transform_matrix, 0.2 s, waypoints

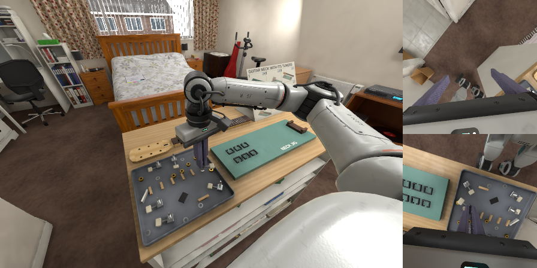R 407 -217 94, -3 -2 -100, -7 100 -2, 6. L 440 322 201, -1 0 -100, 74 -68 0, 128. Base. Camera 143 -47 466, 66 -42 -62, -54 -84 0
right matrix: -0.997 -0.066 -0.033 0.407 -0.066 0.998 -0.025 -0.217 0.034 -0.022 -0.999 0.094; gripper: 0.006
left matrix: 0.676 0.737 -0.005 0.440 0.737 -0.676 -0.002 0.322 -0.005 -0.003 -1.000 0.201; gripper: 0.128
base: 0.000 0.000 0.000

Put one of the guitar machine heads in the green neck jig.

right matrix: -0.978 0.202 -0.054 0.401 0.204 0.978 -0.047 -0.272 0.043 -0.057 -0.997 0.094; gripper: 0.000
left matrix: 0.676 0.737 -0.005 0.439 0.737 -0.676 -0.001 0.322 -0.004 -0.003 -1.000 0.202
